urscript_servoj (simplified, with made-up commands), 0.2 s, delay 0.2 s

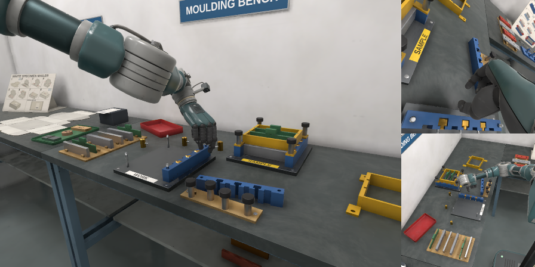R joints 51 41 -63 77 36 -111 135, 536 -342 83, -1 -3 -100, -30 -95 3, 15, tips 15 26 124, 15 67 125, 6 45 71, -10 41 65, -22 39 59. Torso joints 791. Base. Camera -46 -713 347, 79 53 -30, 54 -84 -3
servoj([0.8824, 0.7208, -1.1081, 1.3487, 0.6246, -1.9380, 2.3611])
rq_move(216)
set_thumb([0.015, 0.026, 0.124])
set_index([0.015, 0.067, 0.125])
set_middle([0.006, 0.045, 0.071])
set_ring([-0.010, 0.041, 0.065])
set_little([-0.022, 0.039, 0.059])
set_torso([0.791])
set_base([0.000, 0.000, 0.0000])

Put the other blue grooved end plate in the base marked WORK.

servoj([0.8854, 0.7340, -1.1083, 1.3462, 0.6459, -1.9446, 2.3826])
set_index([0.015, 0.068, 0.125])
set_middle([0.007, 0.044, 0.074])
set_ring([-0.010, 0.040, 0.066])
set_little([-0.021, 0.039, 0.060])
set_base([0.000, 0.000, 0.0007])
